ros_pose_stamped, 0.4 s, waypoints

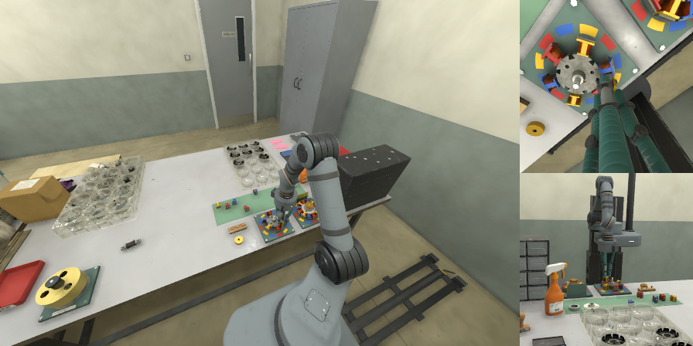R 458 -159 76, 0 0 -100, -2 -100 0, 22. Base. Camera 19 137 821, 71 -28 -64, -37 -93 0
pose: {position: {x: 0.4580, y: -0.1586, z: 0.0758}, orientation: {x: -1.000, y: 0.012, z: 0.002, w: 0.002}}
gripper: {position: 0.0224}
base: {forward: 0.0000, left: 0.0000, turn_left: 0.000}

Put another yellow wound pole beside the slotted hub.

pose: {position: {x: 0.4577, y: -0.1585, z: 0.0603}, orientation: {x: -1.000, y: 0.012, z: 0.001, w: 0.002}}
gripper: {position: 0.0000}
